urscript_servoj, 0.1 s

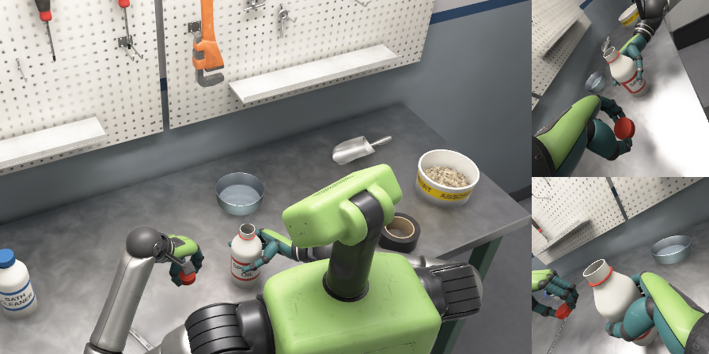R joints 34 36 -63 122 25 -34 98, 428 82 990, -11 90 -42, 99 12 0, 66, tips 16 10 124, 21 96 127, 4 88 125, -13 90 121, -27 90 108. L joints 12 43 1 135 69 -95 -8, 387 229 1014, 0 0 -100, -65 76 0, 35, tips 16 -23 124, 24 -73 125, 7 -72 125, -10 -43 56, -22 -42 51. Camera -570 366 2199, 70 -23 -67, -27 -96 5
servoj([0.6015, 0.6213, -1.0965, 2.1269, 0.4434, -0.5992, 1.7046]) # right
rq_move(79) # right
set_thumb([0.016, 0.010, 0.124]) # right
set_index([0.021, 0.096, 0.127]) # right
set_middle([0.004, 0.088, 0.125]) # right
set_ring([-0.013, 0.090, 0.121]) # right
set_little([-0.027, 0.090, 0.108]) # right
servoj([0.2159, 0.7566, 0.0225, 2.3572, 1.2080, -1.6573, -0.1366]) # left
rq_move(162) # left
set_thumb([0.016, -0.023, 0.124]) # left
set_index([0.024, -0.073, 0.125]) # left
set_middle([0.007, -0.072, 0.125]) # left
set_ring([-0.010, -0.043, 0.056]) # left
set_little([-0.022, -0.042, 0.051]) # left

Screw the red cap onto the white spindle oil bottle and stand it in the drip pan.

servoj([0.6043, 0.6224, -1.0975, 2.1283, 0.4458, -0.6033, 1.7040]) # right
rq_move(119) # right
set_thumb([0.018, 0.052, 0.113]) # right
set_index([0.021, 0.083, 0.129]) # right
set_middle([0.004, 0.071, 0.123]) # right
set_ring([-0.012, 0.085, 0.122]) # right
servoj([0.4244, 0.7619, -0.1296, 2.3716, 1.1019, -1.7127, 0.1743]) # left
rq_move(201) # left
set_thumb([0.017, -0.033, 0.122]) # left
set_index([0.024, -0.068, 0.124]) # left
set_middle([0.006, -0.068, 0.124]) # left
set_ring([-0.010, -0.042, 0.056]) # left
